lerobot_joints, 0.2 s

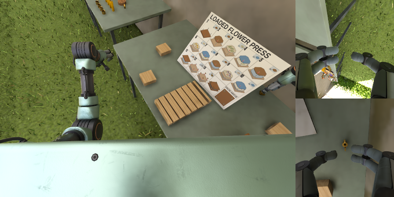R joints 20 60 60 55 -94 42, 429 -675 49, 0 0 -100, 39 -92 -1, 27, tips 0 -24 130, 12 20 131, -12 20 131. L joints 21 -1 101 0 -87 -55, 634 231 86, 58 -1 -82, -47 82 -34, 24, tips 0 22 129, 12 -20 131, -12 -20 130. Torso joints 672. Base. Camera 116 -4 613, 45 -1 -89, -3 -100 0
{"right_j1.pos": 20.3, "right_j2.pos": 60.0, "right_j3.pos": 60.1, "right_j4.pos": 54.7, "right_j5.pos": -94.0, "right_j6.pos": 41.6, "right_grip.pos": 21, "right_thumb_x.pos": 0.0, "right_thumb_y.pos": -23.9, "right_thumb_z.pos": 129.6, "right_index_x.pos": 11.5, "right_index_y.pos": 20.2, "right_index_z.pos": 130.6, "right_middle_x.pos": -11.5, "right_middle_y.pos": 19.9, "right_middle_z.pos": 130.6, "left_j1.pos": 21.4, "left_j2.pos": -0.8, "left_j3.pos": 101.2, "left_j4.pos": -0.4, "left_j5.pos": -87.3, "left_j6.pos": -54.9, "left_grip.pos": 19, "left_thumb_x.pos": 0.0, "left_thumb_y.pos": 21.5, "left_thumb_z.pos": 129.3, "left_index_x.pos": 11.5, "left_index_y.pos": -19.9, "left_index_z.pos": 130.6, "left_middle_x.pos": -11.5, "left_middle_y.pos": -19.6, "left_middle_z.pos": 130.5, "t1.pos": 671.9, "forward.pos": 0.0, "left.pos": 0.0, "turn_left.pos": 0.0}

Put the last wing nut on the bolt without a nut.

{"right_j1.pos": 20.5, "right_j2.pos": 58.8, "right_j3.pos": 58.6, "right_j4.pos": 53.5, "right_j5.pos": -92.8, "right_j6.pos": 40.7, "right_grip.pos": 20, "right_thumb_x.pos": 0.0, "right_thumb_y.pos": -22.3, "right_thumb_z.pos": 128.6, "right_index_x.pos": 11.5, "right_index_y.pos": 18.8, "right_index_z.pos": 130.1, "right_middle_x.pos": -11.5, "right_middle_y.pos": 18.4, "right_middle_z.pos": 130.1, "left_j1.pos": 21.4, "left_j2.pos": -0.8, "left_j3.pos": 101.2, "left_j4.pos": -0.4, "left_j5.pos": -87.3, "left_j6.pos": -54.9, "left_grip.pos": 20, "left_thumb_x.pos": 0.0, "left_thumb_y.pos": 21.5, "left_thumb_z.pos": 129.3, "left_index_x.pos": 11.5, "left_index_y.pos": -20.0, "left_index_z.pos": 130.6, "left_middle_x.pos": -11.5, "left_middle_y.pos": -19.9, "left_middle_z.pos": 130.6, "t1.pos": 671.8, "forward.pos": 0.0, "left.pos": 0.0, "turn_left.pos": 0.0}
